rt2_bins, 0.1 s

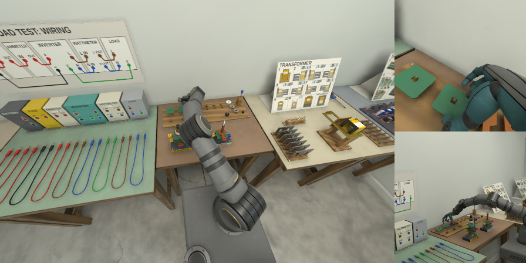R 677 130 30, 0 39 -92, 100 -2 -1, 40, tips 13 3 97, 13 75 98, 5 37 62. Base. Head -10 52. Camera 14 146 614, 61 -11 -79, -17 -99 0

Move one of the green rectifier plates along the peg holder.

0 128 128 127 128 128 128 128 128 128 128 128 128 128 128 128 128 128 128 128 128 128
